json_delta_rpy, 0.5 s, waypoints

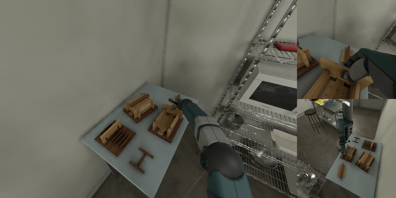R 406 720 980, -24 38 -89, 86 51 -1, 7, tips 15 33 124, 21 54 125, 4 55 125. Base. Head 65 41. Camera -24 249 1609, 32 68 -66, 90 -43 0

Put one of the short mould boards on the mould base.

{"arm": {"position": {"x": 0.0, "y": 0.6, "z": -17.6}, "grip": 0.00, "thumb": {"thumb_x": 0.9, "thumb_y": 15.5, "thumb_z": -5.1}, "index": {"index_x": -1.0, "index_y": -10.2, "index_z": -4.2}, "middle": {"middle_x": 0.7, "middle_y": -5.1, "middle_z": -2.0}}}
